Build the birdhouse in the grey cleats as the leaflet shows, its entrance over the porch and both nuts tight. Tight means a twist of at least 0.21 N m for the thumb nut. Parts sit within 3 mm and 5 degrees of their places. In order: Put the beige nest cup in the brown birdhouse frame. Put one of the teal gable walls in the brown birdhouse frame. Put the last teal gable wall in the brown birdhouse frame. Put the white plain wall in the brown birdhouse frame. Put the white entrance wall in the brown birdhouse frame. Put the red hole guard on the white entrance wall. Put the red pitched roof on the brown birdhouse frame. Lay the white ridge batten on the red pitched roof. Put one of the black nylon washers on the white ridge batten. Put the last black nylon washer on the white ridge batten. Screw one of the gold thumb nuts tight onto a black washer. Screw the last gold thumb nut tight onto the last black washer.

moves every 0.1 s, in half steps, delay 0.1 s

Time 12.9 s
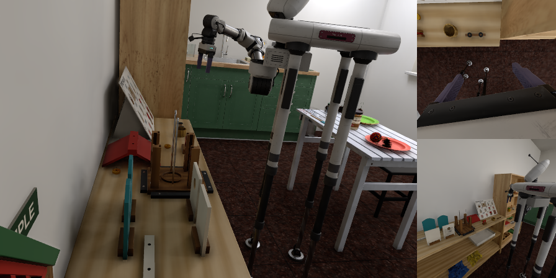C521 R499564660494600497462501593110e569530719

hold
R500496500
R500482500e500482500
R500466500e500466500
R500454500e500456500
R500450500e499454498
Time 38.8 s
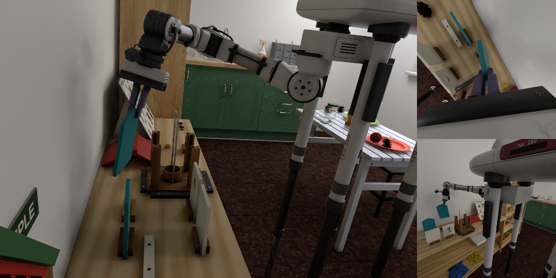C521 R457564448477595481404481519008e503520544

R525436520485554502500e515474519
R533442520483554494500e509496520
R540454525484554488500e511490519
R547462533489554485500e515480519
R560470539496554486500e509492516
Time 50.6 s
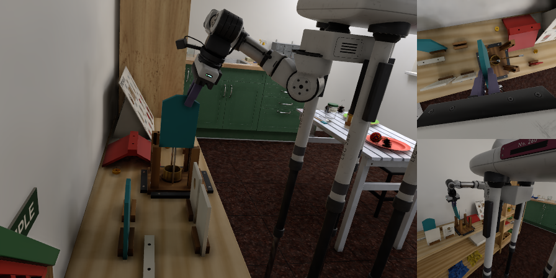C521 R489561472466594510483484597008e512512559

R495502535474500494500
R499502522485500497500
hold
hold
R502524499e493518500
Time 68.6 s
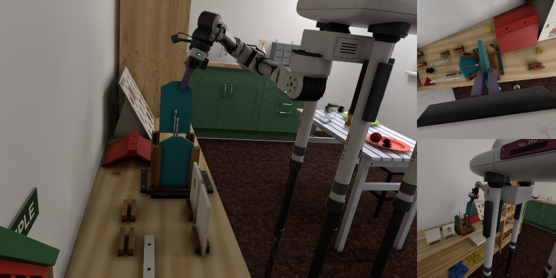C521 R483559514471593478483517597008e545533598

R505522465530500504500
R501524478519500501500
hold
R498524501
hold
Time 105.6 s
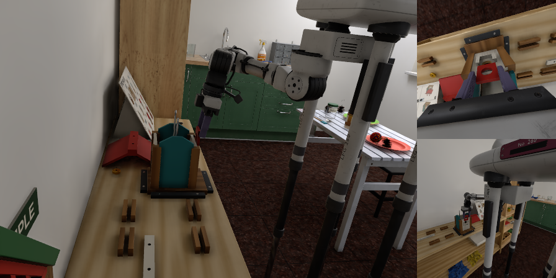C521 R502591496484599497517500401048e527539586

hold
hold
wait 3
R497502499
R497504499
R497504499
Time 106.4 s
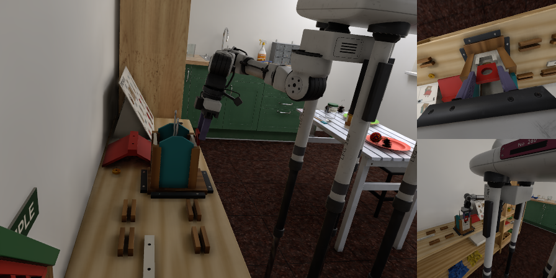C521 R502592496484599497517500401048e527539586

R497504499
R497506499
R498508501
R500508500
R500508500
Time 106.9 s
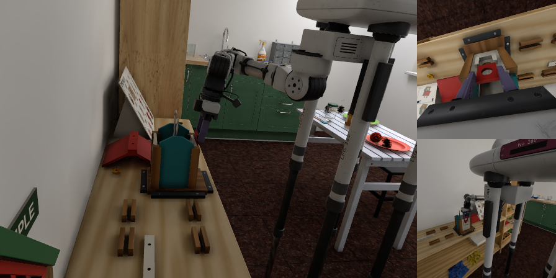C521 R501594495484599498517500401048e527540586

R500510500
R500510500
hold
hold
hold
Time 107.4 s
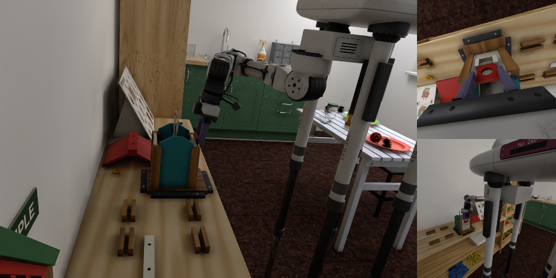C521 R501596496484599498517500401048e527541586

R500512500
R500522500
R502524499
R502524499
R500520500
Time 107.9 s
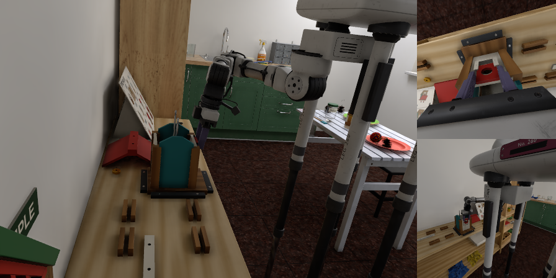C521 R501601495484599498517500401048e527543586

R500516500
R500510500500502500500
hold
hold
R500500500499500498515
hold
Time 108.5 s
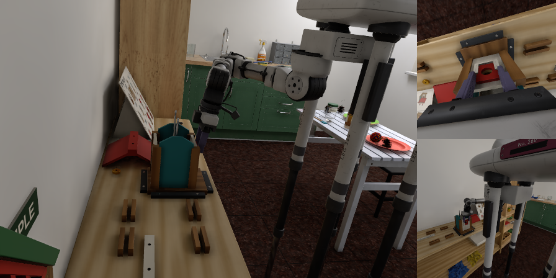C521 R501604495484599498516501401048e527545586

R500500500500500500500
hold
hold
hold
hold
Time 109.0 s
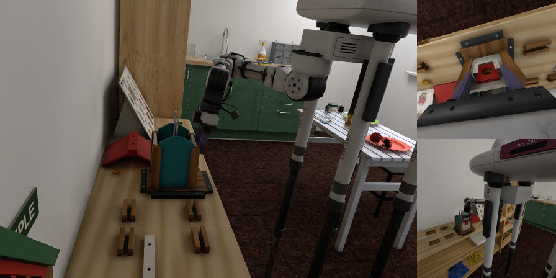C521 R501604496484599498516500401063e527545586

hold
R500472500
R500440500e501476502
R499416503e502464499
R499402503500504500500e502456499
R495396503498512501500e504448500
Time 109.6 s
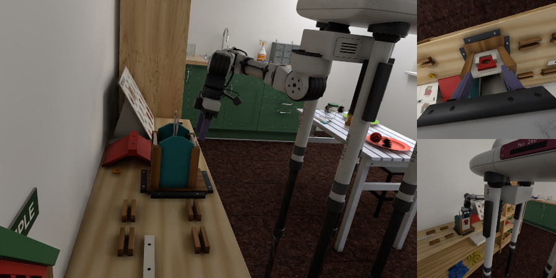C521 R501589496484599498516500401063e527540586

R487396505496520505500e508452502
R473400513492526509500e520452507
R458410524489530513500e528460512
R438434536490534515500e528478516
R422462545492540514500
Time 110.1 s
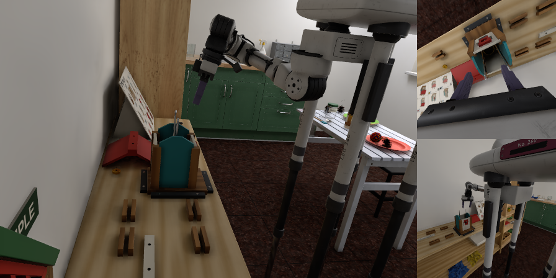C521 R492562501474596495491492401063e532526588

R414494552490546510500
R414520555488552507500
R415538554486556504500
R416548551484558505500
R418552550482558506500
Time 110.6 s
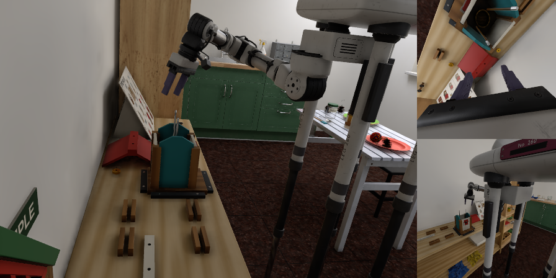C521 R471566514467595499451482415063e535529591

R422554550483558503500
R424560549484556500500
R428564547485550495500
R434570545488544484500e467544480
R441576541488540472500
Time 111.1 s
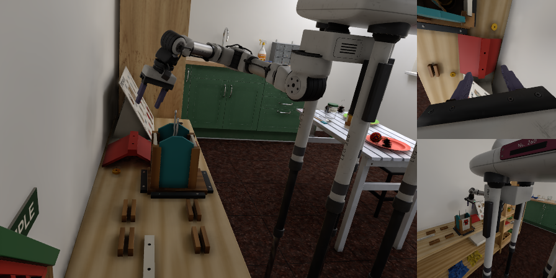C521 R451582527470595502416474453063e533538591

R448586534491534464500
R457588529493528465500
R473582520496522472500
R485570511497516483500
R495552503500508493500
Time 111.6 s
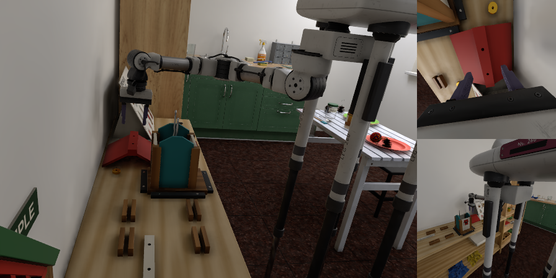C521 R440604535498600500402498480063e521548581

R498534501
R500518500
R500508500
hold
hold
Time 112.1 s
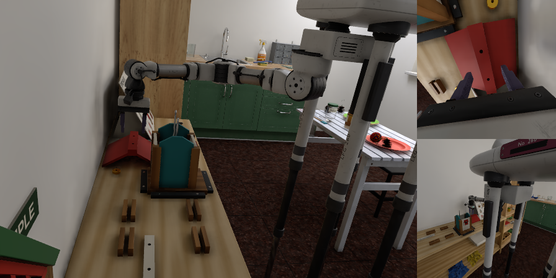C521 R440610535500600500402500482063e519551579

hold
R503516501500502500488
R505530501
R504534500
R502532499
R502530499500502500500
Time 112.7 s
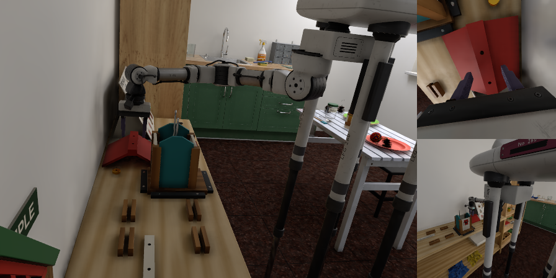C521 R440616535500600500402500483059e520555579

R500526500
R500516500
hold
hold
hold
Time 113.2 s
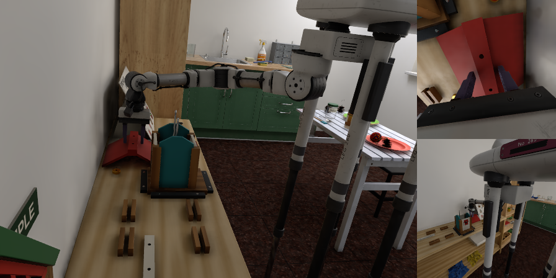C521 R441621535500600500401500484051e520557579

R500500500498500501460
R500500500498500501460
R500500500500500500460
hold
hold
R500500500500500500461
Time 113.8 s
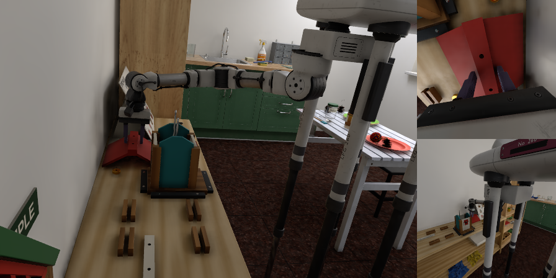C521 R441621535500600500401500484032e520557579

hold
hold
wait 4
R500470500
R500440500
R500412500
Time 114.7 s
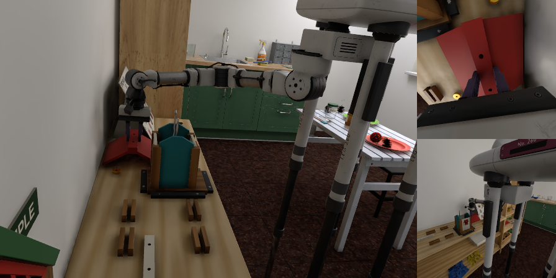C521 R440617535500600500401500484031e520556579

R501398502e497454502
R501392502e495452499
R500394500
R500392500
R502394499
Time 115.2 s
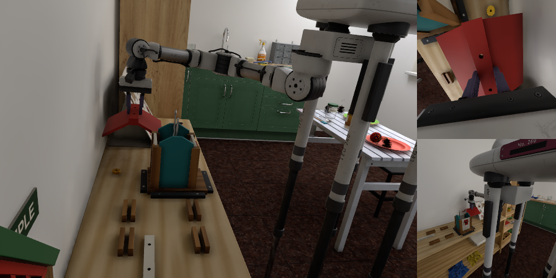C521 R441589535500600500401500484031e520543580

R504394495
R509396492502500499500e501426486
R516398484e505424485
R524402474e506438487
R539416459
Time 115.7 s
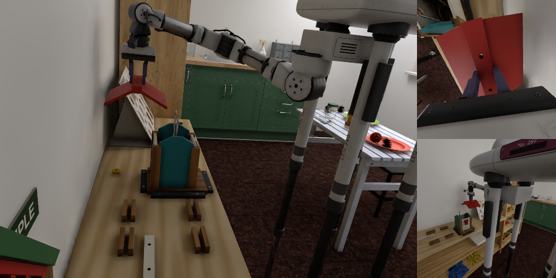C521 R443561532500600500401500484031e520525577

R551430448
R562454436
R570476429
R573498426
R573512426
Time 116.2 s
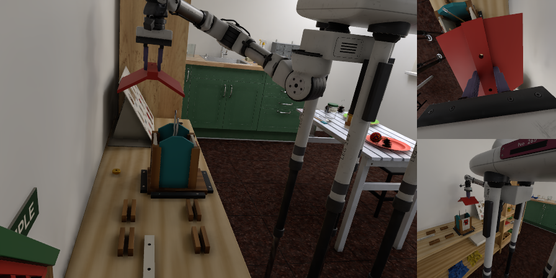C521 R459547516500600500401500484031e522516576

R573524426
R571530427
R567540431
R559552438
R542558457
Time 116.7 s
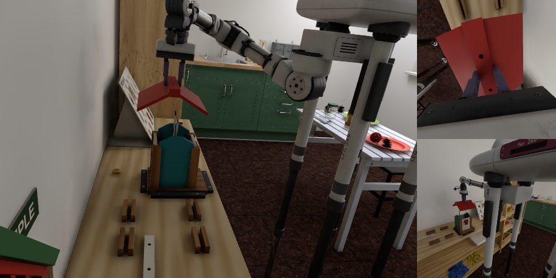C521 R478556497499600500401499484031e521516575

R522556478
R508546491
R502534496
R500520500
R500510500
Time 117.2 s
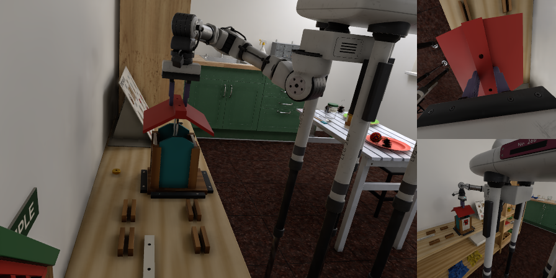C521 R482568492500600500401500484031e519521574

hold
hold
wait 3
R499502503
R499506503
R499508503
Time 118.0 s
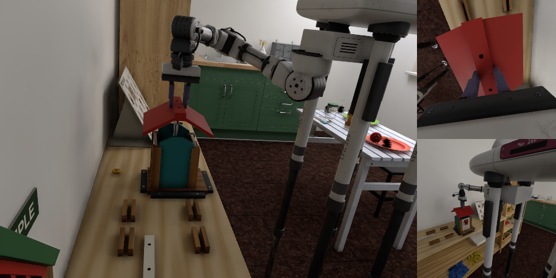C521 R482570492500600500401500484031e519522575

R500506500
R500508500
R500510500
R500510500
R500508500
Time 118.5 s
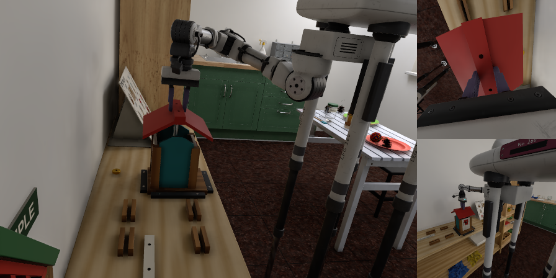C521 R482573492500600500401500484031e519523575

R500504500
hold
hold
R502510499
R502522499497500499500
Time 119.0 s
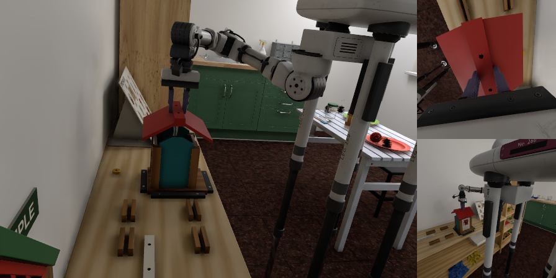C521 R482574492500600500401500484031e519524575

R500522500
R500518500
hold
R500502500
hold
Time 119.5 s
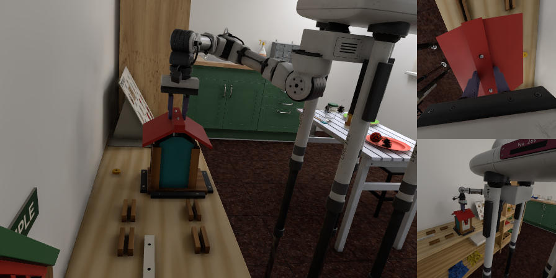C521 R482579492500600499401500484031e519526576

hold
R501512502
R501524502
R500526500
R502520499
R502512499
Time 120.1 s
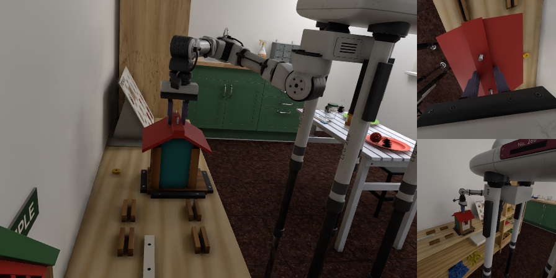C521 R482584492500600499401500484031e518529576

hold
hold
R500500500500500500516
hold
hold
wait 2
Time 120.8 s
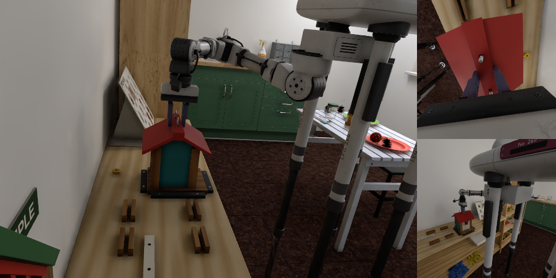C521 R482585492499600500401499484038e518529576

hold
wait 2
R500470500
R500438500
R499412498499500503500
R498406492499500505500
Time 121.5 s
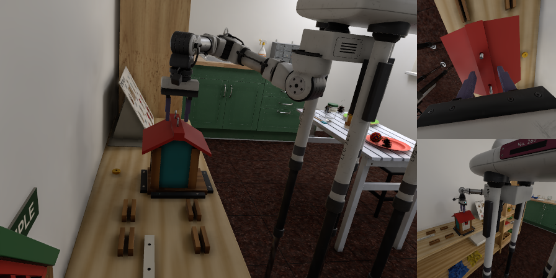C521 R482576492499600499401499484047e519523575

R496424472497500511500
R494454450495500515500
R492494426491500524500
R489526409486500529500
R491542401484500528500
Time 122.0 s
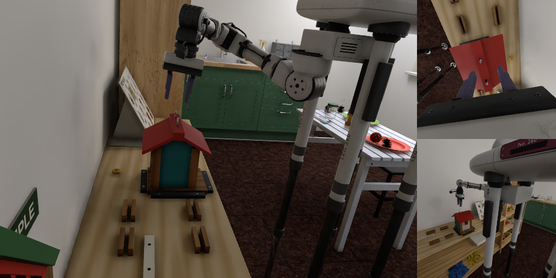C521 R481562482487599495402486484047e517517570

R492548398483498523500
R494552397486498515500
R497554398489498504500
R498554397491498501500
R497554398491500501500
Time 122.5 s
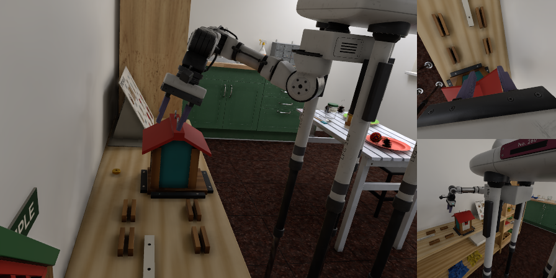C521 R478575455471594483406468486047e507521555

R498552400490500499500
R498552400492498498500e469544419
R498556400495498499500
R499560402495500496500
R502564407503500489500
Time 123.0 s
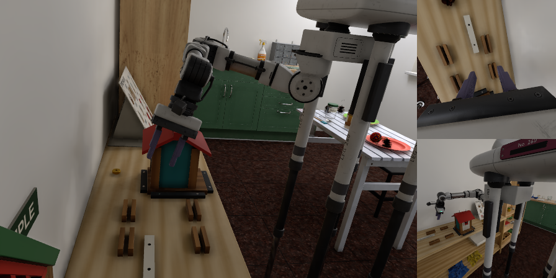C521 R478589427472593477406468487047e497531532

R501570414512500481500
R502580420522498474500
R504586431527498471500
R507590448526500473500
R505588465521500481500
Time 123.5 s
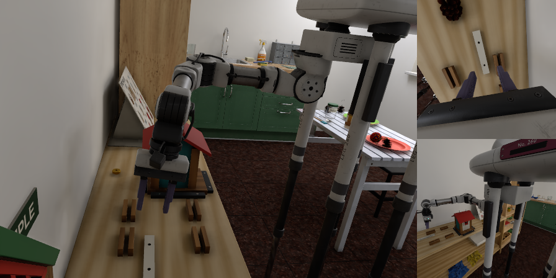C521 R478609405491599490402489484047e497542500

R503570482511500491500
R501546495503500498500
R500526500
R498512501
R497506499
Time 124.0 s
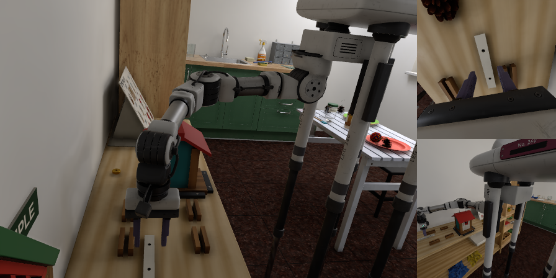C521 R479625400500600500401500484047e501551487

hold
hold
hold
R500514500500502500495
R500528500
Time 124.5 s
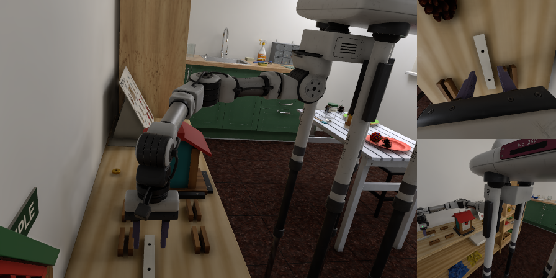C521 R479626400500600500401500484047e501552487

R499532498
R499528498
R502526499
R502524499
R500514500
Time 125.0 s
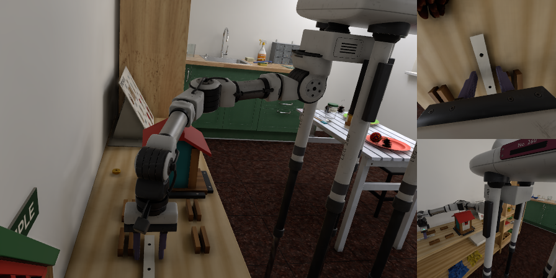C521 R479634400500600500401500484042e502556485

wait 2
R500500500500502500460
R500500500500500500460
R500500500500500500460
hold
R500500500500500500472
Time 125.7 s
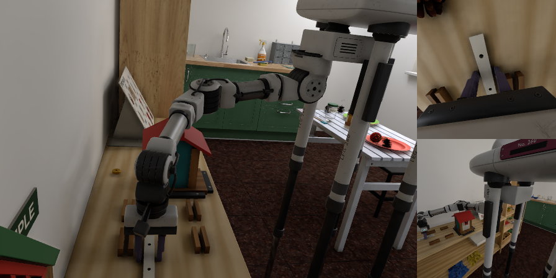C521 R479635400500600500401500485028e502557485

hold
hold
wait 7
R500470500
R498438501
R498410501
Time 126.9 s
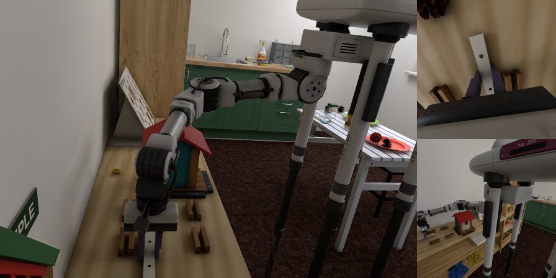C521 R479629400500600500401500485022e501553486

R500398500
R500392500
R500392500498500501500
R499392503492500507500
R497392506485500513500
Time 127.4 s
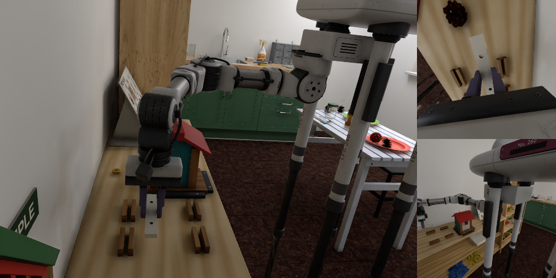C521 R479603400499600498401498485022e500541488

R493392516476500523500e486448573
R494396526470500529500
R496402541472500528500
R496410558479500524500
R499426574490500515500
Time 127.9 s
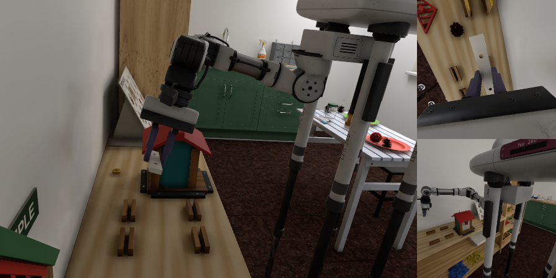C521 R477574407476594476405473488022e498526509

R500442588499500505500
R501458598505500501500
R503470605509500499500
R503480609509500499500
R502488612510502501500
